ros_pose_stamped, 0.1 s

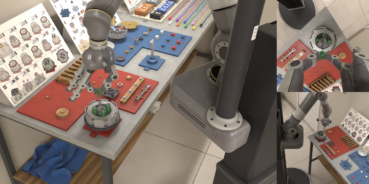R 412 273 151, 2 6 -100, 23 97 6, 10, tips 0 -19 175, 30 104 173, 0 14 177, -30 102 174. Base. Camera -438 689 862, 65 -45 -61, -57 -82 1
pose: {position: {x: 0.4124, y: 0.2726, z: 0.1509}, orientation: {x: 0.113, y: 0.993, z: 0.029, w: 0.006}}
gripper: {position: 0.0105}
thumb: {thumb_x: 0.0000, thumb_y: -0.0195, thumb_z: 0.1749}
index: {index_x: 0.0303, index_y: 0.1039, index_z: 0.1729}
middle: {middle_x: 0.0000, middle_y: 0.0143, middle_z: 0.1771}
ring: {ring_x: -0.0303, ring_y: 0.1020, ring_z: 0.1740}
base: {forward: 0.0000, left: 0.0000, turn_left: 0.000}

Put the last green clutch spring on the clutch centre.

pose: {position: {x: 0.4053, y: 0.2777, z: 0.1427}, orientation: {x: 0.113, y: 0.993, z: 0.030, w: 0.003}}
gripper: {position: 0.0000}
thumb: {thumb_x: 0.0000, thumb_y: -0.0024, thumb_z: 0.1677}
index: {index_x: 0.0303, index_y: 0.1092, index_z: 0.1696}
middle: {middle_x: 0.0000, middle_y: -0.0110, middle_z: 0.1639}
ring: {ring_x: -0.0303, ring_y: 0.1079, ring_z: 0.1696}
